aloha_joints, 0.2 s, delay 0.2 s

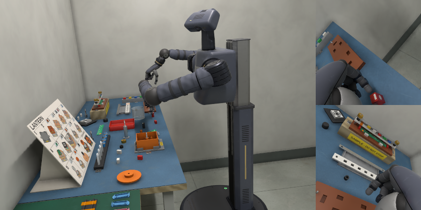R joints 93 118 -81 129 82 -65 23, 340 -490 191, 0 0 -100, 98 -17 0, 20, tips 15 23 124, 15 72 125, 6 44 74, -10 40 66, -21 39 59. L joints 71 -16 -88 71 82 -56 -24, 366 -290 38, 4 0 -100, 28 96 1, 12, tips 16 -28 123, 16 -66 125, 6 -43 73, -10 -40 65, -21 -39 59. Torso joints 637. Base. Camera 432 1473 555, -6 -96 -26, -99 8 -9
[1.235, -0.276, -1.531, 1.246, 1.430, -0.979, -0.412, 0.12, 0.016, -0.028, 0.123, 0.016, -0.066, 0.125, 0.006, -0.043, 0.073, -0.010, -0.040, 0.065, -0.021, -0.039, 0.059, 1.621, 2.064, -1.419, 2.248, 1.439, -1.136, 0.398, 0.21, 0.015, 0.023, 0.124, 0.015, 0.072, 0.125, 0.006, 0.044, 0.074, -0.010, 0.040, 0.066, -0.021, 0.039, 0.059, 0.637, 0.000, 0.000, 0.000]

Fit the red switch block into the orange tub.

[1.223, -0.275, -1.538, 1.242, 1.422, -0.969, -0.417, 0.18, 0.015, -0.024, 0.124, 0.015, -0.069, 0.126, 0.006, -0.043, 0.074, -0.010, -0.040, 0.066, -0.021, -0.039, 0.060, 1.621, 2.064, -1.419, 2.248, 1.439, -1.136, 0.399, 0.20, 0.015, 0.023, 0.124, 0.015, 0.071, 0.125, 0.006, 0.044, 0.074, -0.010, 0.041, 0.066, -0.022, 0.039, 0.059, 0.637, 0.000, 0.000, -0.001]
